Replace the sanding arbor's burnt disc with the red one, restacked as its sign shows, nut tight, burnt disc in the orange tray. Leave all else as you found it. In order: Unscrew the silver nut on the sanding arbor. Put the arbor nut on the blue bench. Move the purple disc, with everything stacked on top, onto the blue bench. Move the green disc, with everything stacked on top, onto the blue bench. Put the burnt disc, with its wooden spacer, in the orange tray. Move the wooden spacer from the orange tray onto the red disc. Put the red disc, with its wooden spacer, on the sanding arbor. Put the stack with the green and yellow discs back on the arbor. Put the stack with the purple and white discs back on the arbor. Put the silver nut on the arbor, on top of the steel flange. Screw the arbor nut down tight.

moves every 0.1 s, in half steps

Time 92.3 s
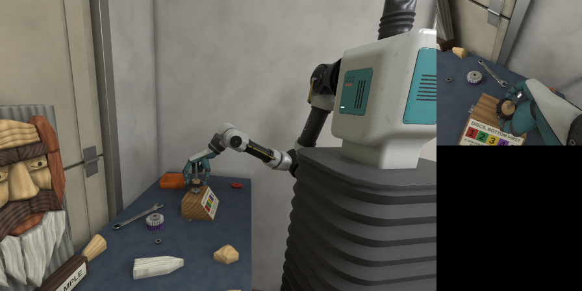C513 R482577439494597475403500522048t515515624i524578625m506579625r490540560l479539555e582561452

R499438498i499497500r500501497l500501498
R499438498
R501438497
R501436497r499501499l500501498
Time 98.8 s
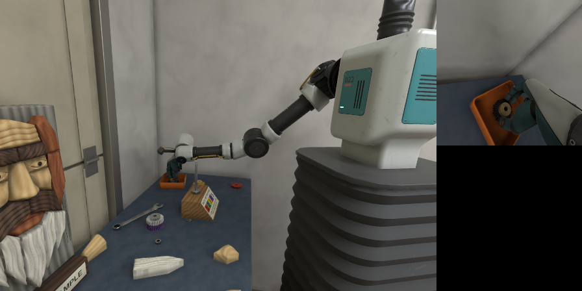C513 R448599496500600500447500585036t515521624i524573626m507573625r490540566l479539559e539541452

R504500498t500501500i500497500m500498500
Rt500505499i500496499m500497499r500500499l500500499
R504498498t500501500i500499500m500499500r500499500l500500501
Rt500505500i500498500m500498500r500500499l500500499
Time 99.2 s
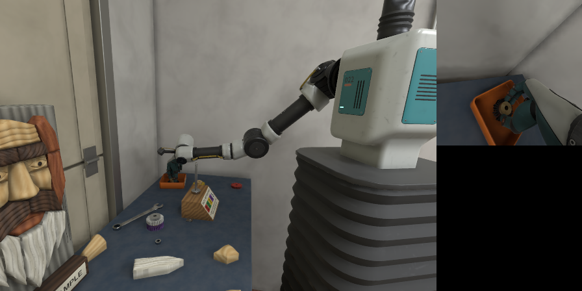C513 R448599496500600500447500585028t515526624i524568625m506569624r490540565l479539559e539541452

Rt500500501i500500501m500501500r500500501l500500501
Rt500505499i500497499m500498499r500500499l500500499
Rm500498500r500500497l500500497
Rt500503499
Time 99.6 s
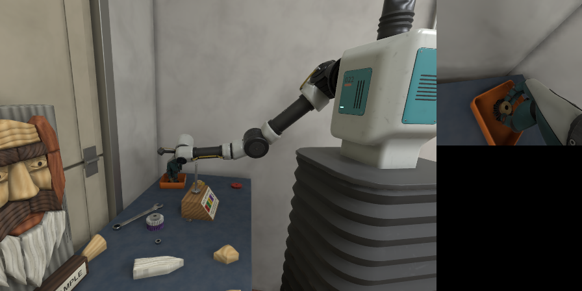C513 R448599496500600500447500585025t515528624i524568625m506568624r490540564l479539558e539541452

Rt500501500i500498500r500500497
Rt501500500r500501499l500501499
Ri500499500
Rt501500500m500501500r500500501l501500501
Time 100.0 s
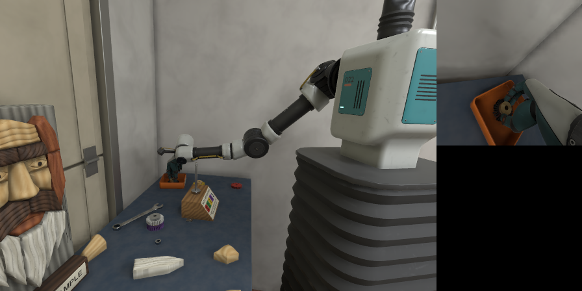C513 R448599496500600500447500585026t515526624i524568625m506567625r490541562l478540556e539541452

hold
Rr500500502
Rl500500501
Rt500502500m500499500l500500501
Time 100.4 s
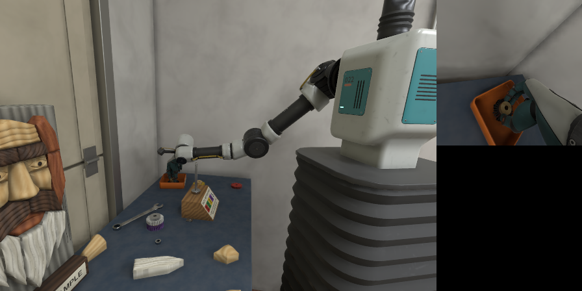C513 R448599496500600500447500585027t515526624i524568625m506568625r490541563l479540557e539541452

Rt500506499i499497500m500497500r500500499l500500499
Rr500500497l500500498
Ri499496499
Rt501506499i500495499m500497499r499500497l500501498
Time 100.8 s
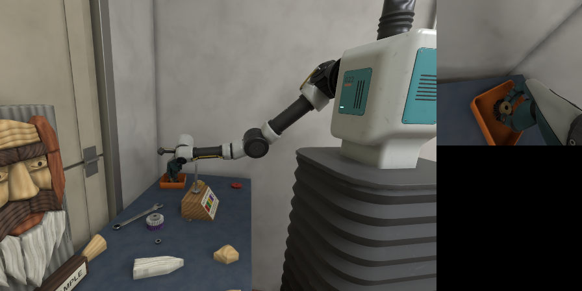C513 R448599496500600500447500585024t515527624i523567625m506566625r490541561l479540555e539541452

Rr499500497l500501498
Rr500501498l500501498
Rr500501498l500501498
R504488498
R504474498
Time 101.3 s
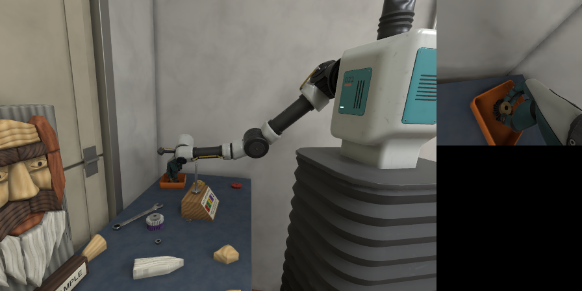C513 R448599496500600500447500585024t515527624i524567625m507566625r490542558l478541553e539541452

R504462498
R502458499
R511464499500502500500
R524470499500504500500
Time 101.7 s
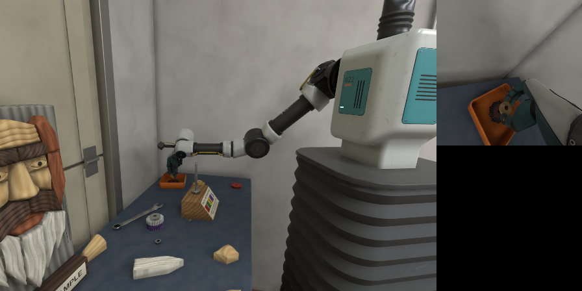C513 R448592496500600500447500585024t515527624i524567625m507566625r490542558l478541552e541542454

R550478497500508500500
R574482496500514500500
R597486493499518498500
R607488495500520500500
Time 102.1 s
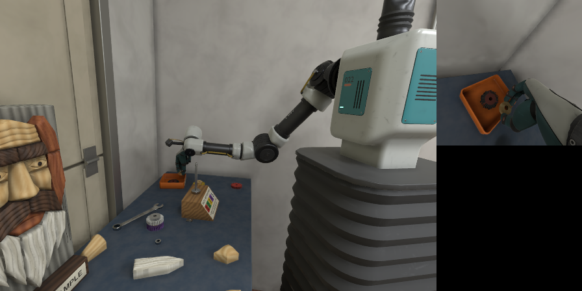C513 R461589495500600500454500589024t515527624i524567625m507566625r490542558l478541552e553548459

R616490495500520500500
R616492495499520498500
R615494493499522498500
R615496493499522498500
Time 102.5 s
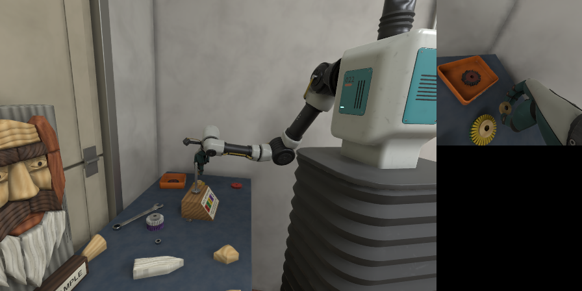C513 R484588494500600500467500594024t515527624i524567625m507566625r490542558l478541552e572553468

R615500493499522498500
R618502494499522498500
R616506495500522500500
R616510495500522500500
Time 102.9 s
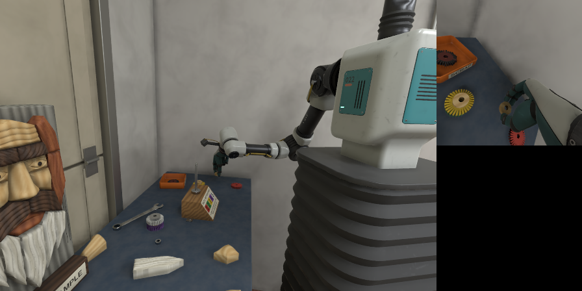C513 R506589493500600500481500598024t515527624i524567625m507566625r490542558l478541552e591549478

R607518495499520498500
R594526495499520498500
R569532494499516498500
R540532495500510500500
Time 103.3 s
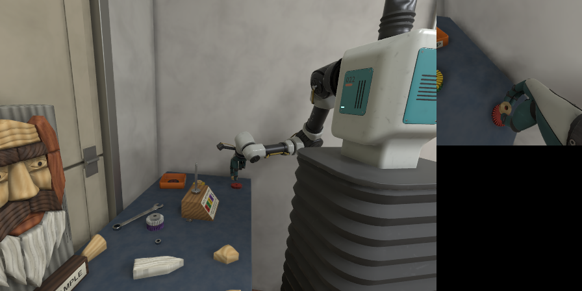C513 R525594493500600500494500600024t515527624i524567625m507566625r490542558l478541552e606543484

R516528496500506500500
R504522498
R497512499
hold
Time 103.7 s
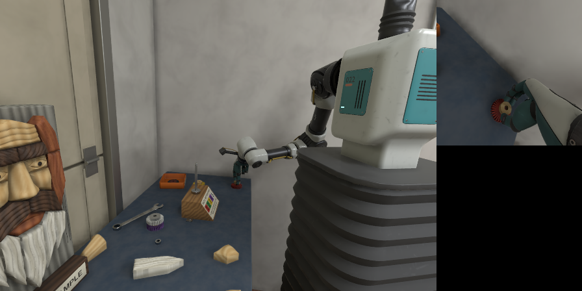C513 R527598493500600500497500600024t515527624i524567625m507566625r490542558l478541552e608545481

hold
hold
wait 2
R498498496
hold
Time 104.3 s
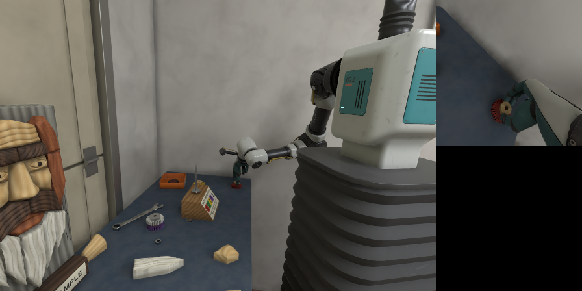C513 R527599493500600500496500600024t515527624i524567625m507566625r490542558l478541552e608545481

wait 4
R496498497
hold
R496498497
hold
hold
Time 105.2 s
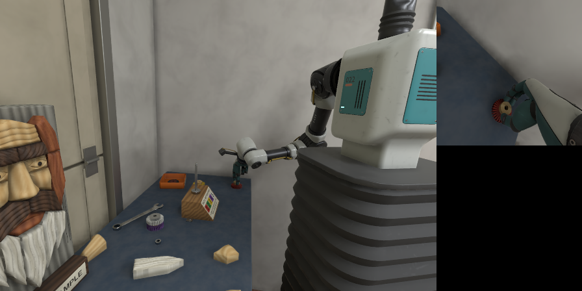C513 R527599493500600500496500600024t515527624i524567625m507566625r490542558l478541552e608546480

R498502496
R497506495
R498506496
R499504498502500499500
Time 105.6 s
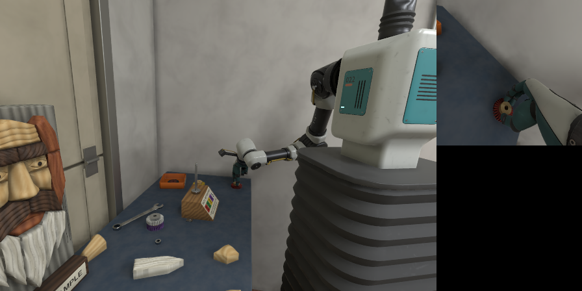C513 R527600492500600500496500600024t515527624i524567625m507566625r490542558l478541552e608547479

R499500498
hold
hold
Rt501503500i499498500m500499500
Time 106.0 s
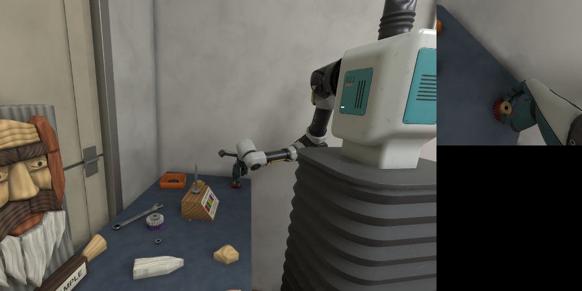C513 R527600492500600500496500600024t515527624i524567625m507566625r490542558l478541552e608548478

R499498498499498498500t500501500i500499500m500499500
Rt500498500i500502500m500502500
R499496498500498500500t500496500i500504500m500505500
R499486498t500489500i500511500m500511500r500500502l500500502
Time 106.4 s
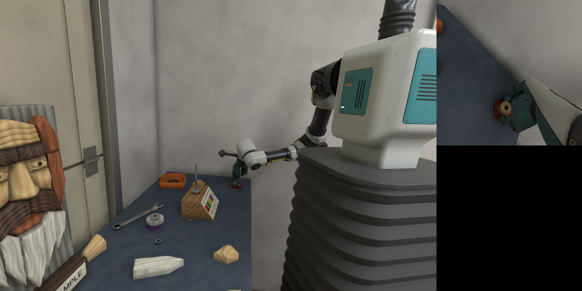C513 R527600492500600500495500600030t515524624i524570626m507569625r490542558l478541552e608547479

R499476498500500504500t500489500i500511500m500511500r500498503l501498503
R499472498501502515500r500497504l500499502
R501476497500502527500i500502500r500498503l501498503
R503480496499502534500r500500502l501498503
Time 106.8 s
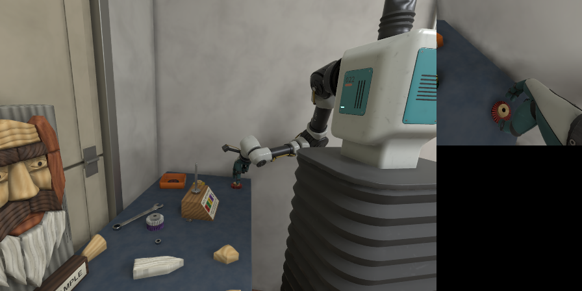C513 R527596492488599500496499600049t515514624i524579626m507579625r490539562l478539556e611542484

R503480496498500535500r500500502l501499503
R501486497498500523500r500500502
Rl500500501
Rr500501501l500500501
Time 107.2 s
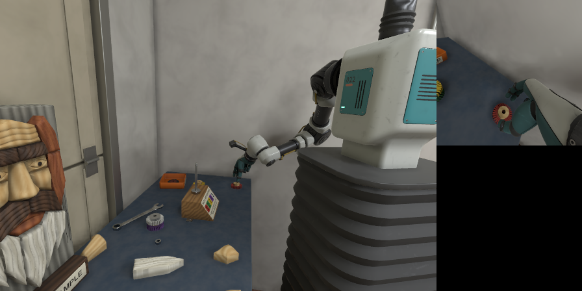C513 R527594492475597499496500600050t515514624i524579626m507579625r490539564l479538558e616534490

Rr500501501
Rr500501501l500501501
Rt500499500i499502500
Rt500494501i498508501m499491497
Rt500485501i495517501m498474481
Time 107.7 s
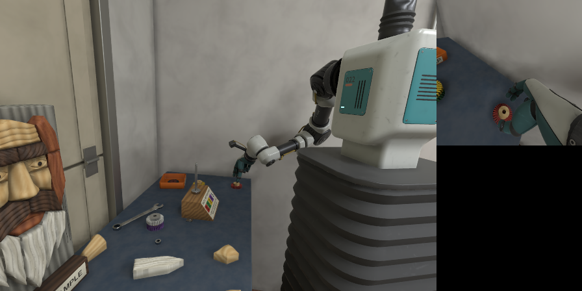C513 R527594492475597499496500600052t515512625i523582626m506577624r490540565l478539559e616534490

Rt500478499i494520499m499468462
Rt500481498i494517497m501477458r500500501
Ri496509497m501491471
Rt500495499
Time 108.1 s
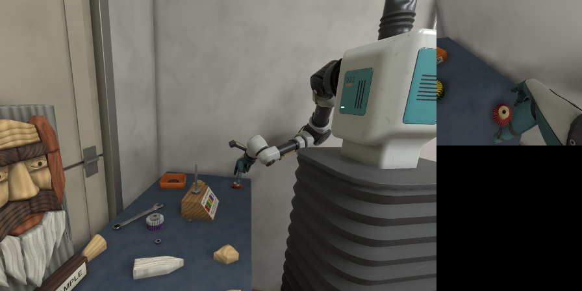C513 R526594492475597499496500600069t515490624i516603625m506544579r490540566l478539560e616534490

Rm500500495
hold
R498502496t500511501i500488501
R498506496t500514501
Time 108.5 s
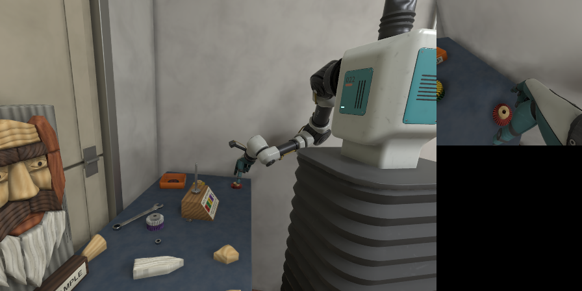C513 R526594492475597499496500600067t515491624i515601625m506544574r490540566l478539560e616535490

R498512496t500514501i500488500
R498512496t500502500i499500500
R498514496t500507500i500494500m500500498r500500498l501500499
R498512496t500502500i500498500m500499500r500500499l501500500
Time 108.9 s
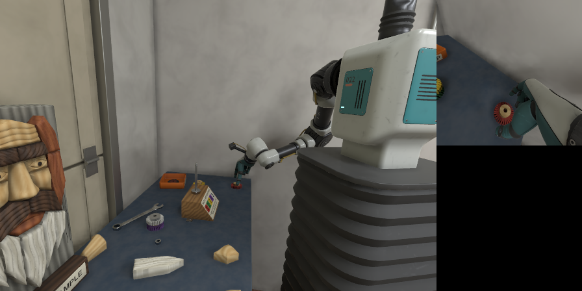C513 R526596492475597499496500600050t515502624i515591626m506544574r490540566l479539559e617538486

R499514498t500507500i500493500m500500499r500500499l500500499
R499514498t500502500i500499500m500500501r500500501l500500501
R499516498t500504500i500497500r500501500l500499500
R499516498t500499500i500501500r500500501l500500501
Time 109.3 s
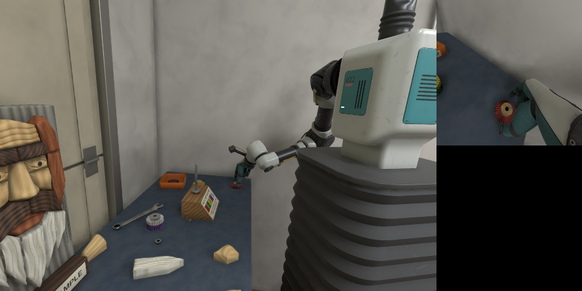C513 R526600492475597499496500600042t515508624i515585626m506544574r490540566l479539559e617540483

R500516496t500499500
R498514496
R498510496
R499504498
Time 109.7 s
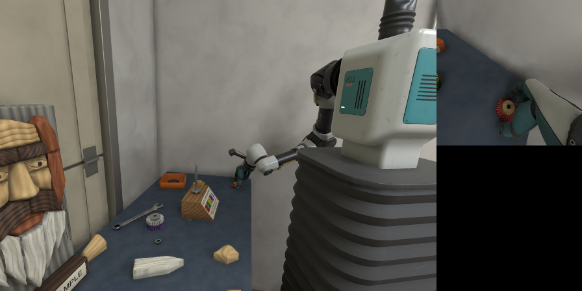C513 R527603492475597499496500600043t515507624i515586626m506544574r490540566l479539560e618543480

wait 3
Rt500505500i500496500
Rt500501500i500499500
Rt500506500i500495500m500500499r500500498l500500499
Rt500510499i500491499m500500497r500500497l501500497
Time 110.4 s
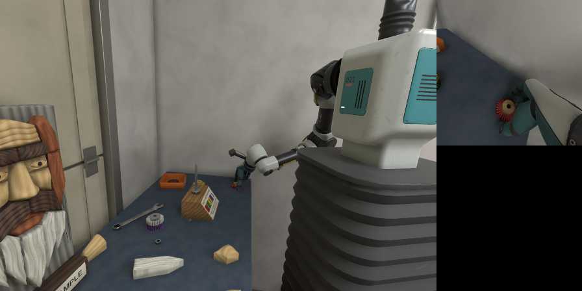C513 R527603492475597499496500600039t515509625i515584626m506544574r490540566l478539560e618543480

Rt500510499r500500497
Rt500511499i501490499m500500497r500500497l501501497
Ri501490499m500500497r500500497
R495488496500498500500t501510499m501500497r500500497l500500498
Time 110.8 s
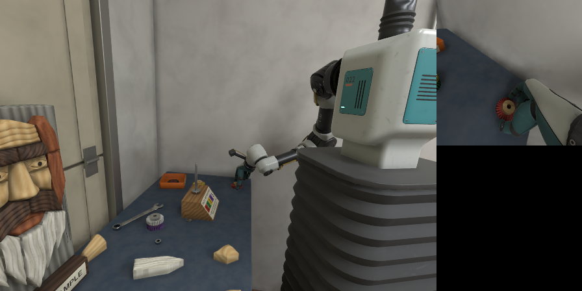C513 R527603492475597499496500600032t515514624i515579625m506544569r490540561l479540556e618543480

R493478490500496500500i501490499m501500497r500500497l500500498
R483462480500488500500m500500497l500500498
R472450467500480500500t500510499m500500497r500501497l500501498
R459438454500472500500
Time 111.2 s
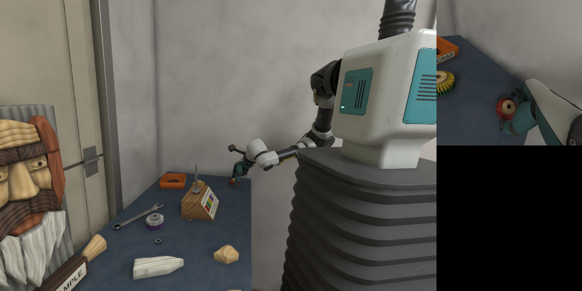C513 R523596488475597497487500599032t515514624i515579625m506544566r491540558l479541553e617541483

R452430446500468500500m500500497l500501498
R450424440500466500500m500501498r499501499
R450424440500466500500
R449426439500466500500
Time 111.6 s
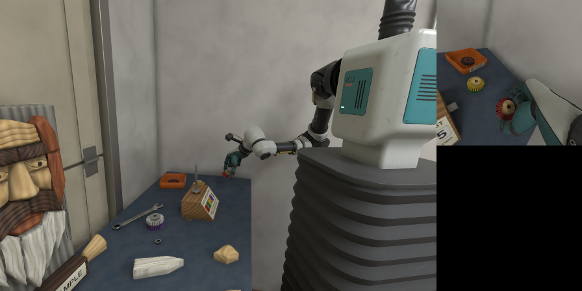C513 R514581477477597491465500594032t515514624i515579625m507545563r490541557l478541552e611544482

R446428438499466498500r500501499l500501499
R445428436500464500500
R445430436500464500500
R445432436500466500500
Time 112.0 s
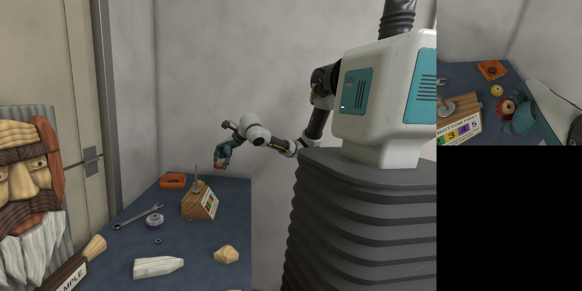C513 R503568465480597486444500583032t515514624i515579625m507545563r490542556l478542551e600551474

R445432436500466500500
R444434434500466500500
R443436432500464500500
R441442429500466500500
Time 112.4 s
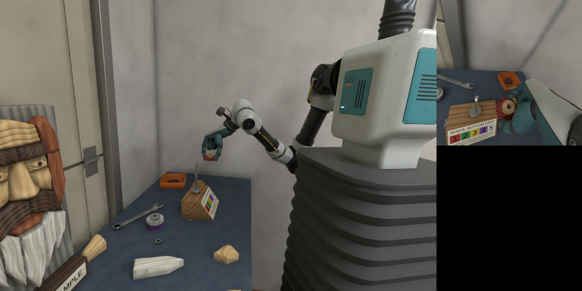C513 R493555452484597481426500567032t515514624i515579625m507545563r490542556l478542551e583559459

R441448429500466500500
R447466435500470500500
R454488445501474502500
R470512464501480502500
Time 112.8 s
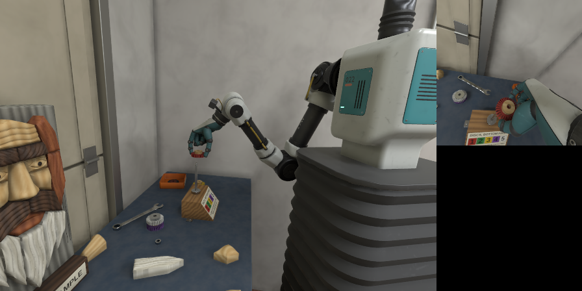C513 R482551440487597479414500551032t515514624i515579625m507545563r490542556l478542551e567560441

R485526479500484500500
R495522491
hold
hold
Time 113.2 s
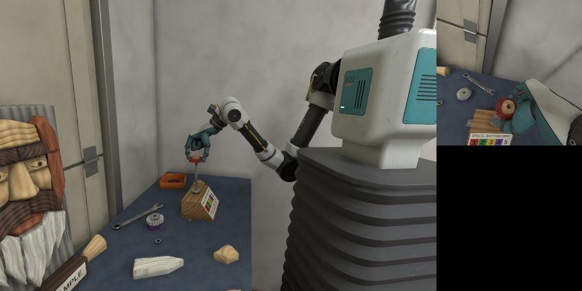C513 R481554439489597478412500547032t515514624i515579625m507545563r490542556l478542551e568560440

hold
hold
hold
hold
R504496498
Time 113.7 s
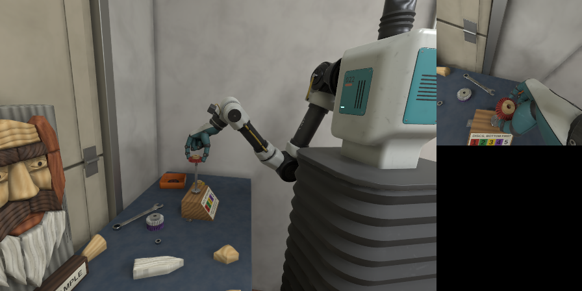C513 R481554439489597478412500547032t515514624i515579625m507545563r490542556l478542551e568560440

Rt501510499m500500499r500501500
hold
hold
R501504497
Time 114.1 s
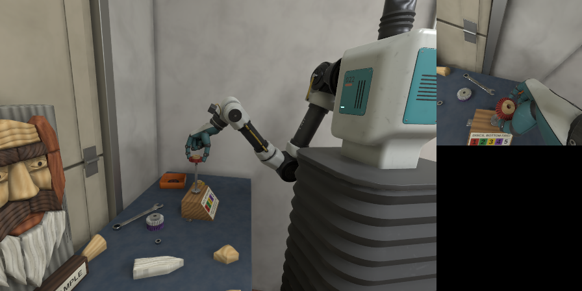C513 R481554439489597478412500547032t515514624i515579625m507545562r490543556l478542551e569560440

R503508496501500502500
R503512496
R501508497
R501506497
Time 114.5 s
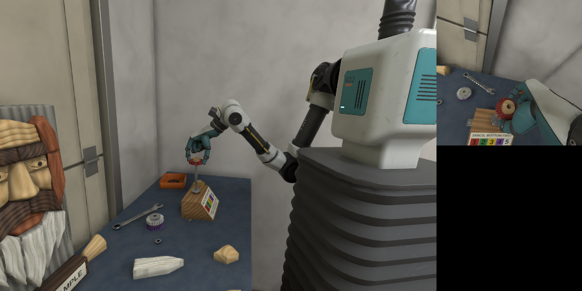C513 R482557439488597478412500547032t515514624i515579625m507545562r490543556l478542551e571561440

hold
hold
hold
R501502497
R502510499
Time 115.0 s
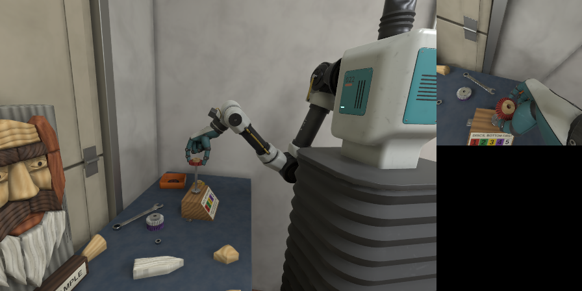C513 R482558439488597478412500547032t515514624i515579625m507545562r490543556l478542551e571561439

R502516499
R502518499
R501524497
R500534496
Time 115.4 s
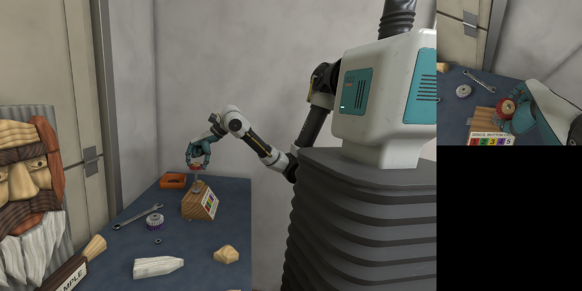C513 R482562439488597478412500547032t515514624i515579625m507545562r490543556l478542551e574562440

R500546496
R501556497
R502562499
R502562499
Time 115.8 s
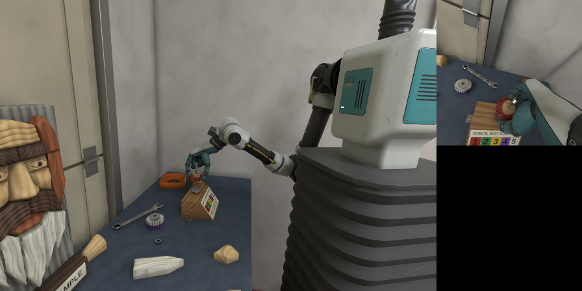C513 R482574439488597478412500547032t515514624i515579625m507545562r490543556l478542551e580563439

R501556497
R501548497
R501536497500500500500
R501522497
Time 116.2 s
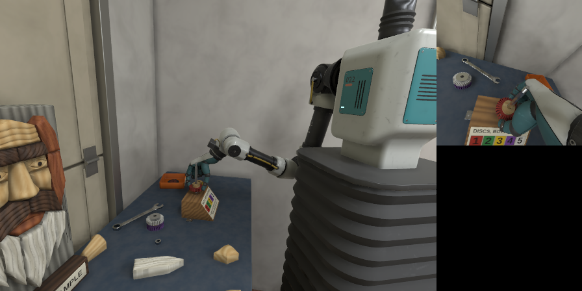C513 R482583439488597478412500547032t515514624i515579625m507545562r490543556l478542551e585564439

R501508497
R501502497
hold
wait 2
R499498498500498500500t501505500i500495500
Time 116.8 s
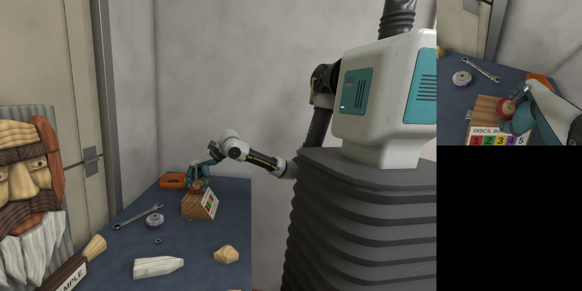C513 R482584439488597478412500547032t515515624i515579625m507545562r490543556l478542551e585564439

Rt501500500i500499500
Rt500498500i500502500
R501494497t499496500i500504500
R501480497t499493500i500507500m500499503r500499502l500499501
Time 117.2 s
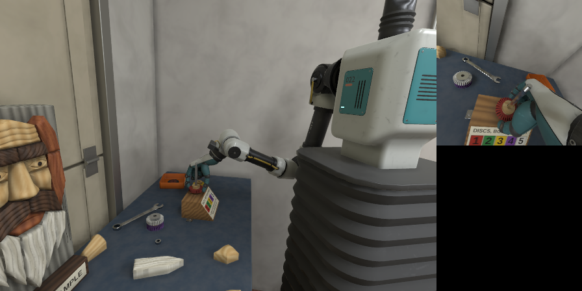C513 R482584439488597478411500546037t516511624i515583625m507545562r490543556l478542551e585564440

R501460497i500505500m500499507r500498504l501498505
R499440498t500497500m500498507r500499503l500499503
R499426498m500500506r500499506l501498505
R501420497m500500505l500500503
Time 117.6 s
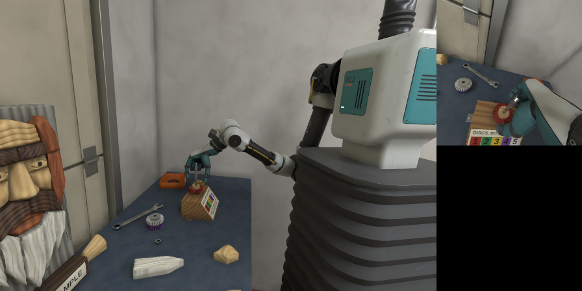C513 R482572439488597478411500546043t515507624i515587625m507543571r490541562l478540556e581563440

R501418497r500499505
R501422497m500500503r500500502l500500502
R499424498r500500502
R499436498
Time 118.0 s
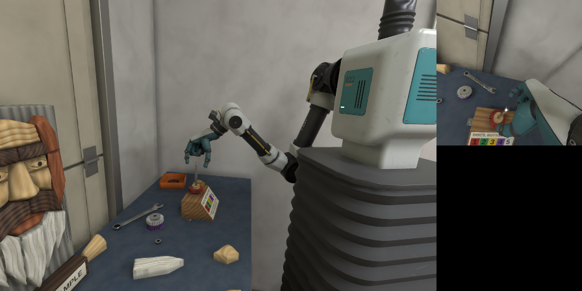C513 R482558439488597478411500546043t515507624i515587625m507543574r490540566l478540559e573562440

R501450497
R501470497500502500500l501499501
hold
R501496497
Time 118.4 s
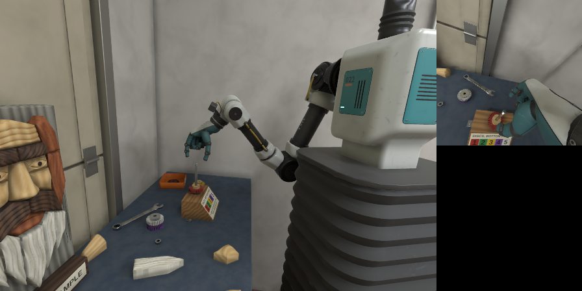C513 R482553439488597478412500547043t515507624i515587625m507543574r490540566l479539560e568560440

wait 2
Rt500499500i500501500
Rt500495501i502506501m499501512
Rt500489501i505511501m498515535
Rt500485499i506516499m499537546
Rt500487498i506512498m501557536
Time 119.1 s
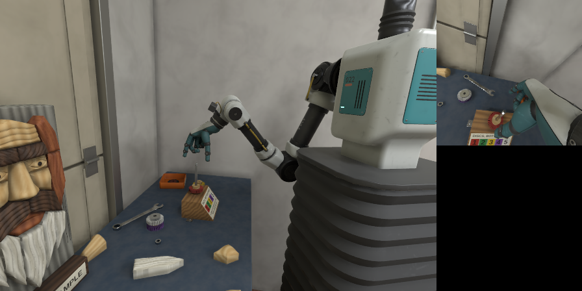C513 R481553439488597478412500547067t515496625i520599626m505557610r490540566l479539560e568560440

Ri504507498m502546516
Rm501528502
hold
hold
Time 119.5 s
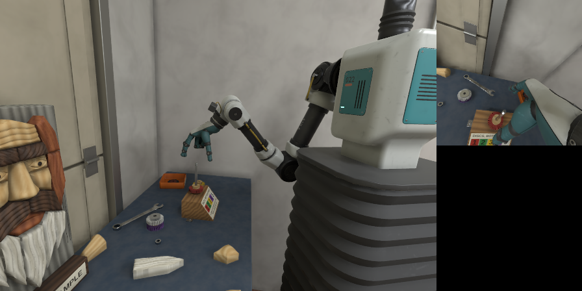C513 R481553439488597478412500547096t515488623i523603625m506605626r490540566l479539560e568560440

hold
hold
R500504509502500499500t500515501i500490500m500490500
R500514522504500498500t500516501i500489500m500488500
R501530542507500496500t500514501i500490500m500488500
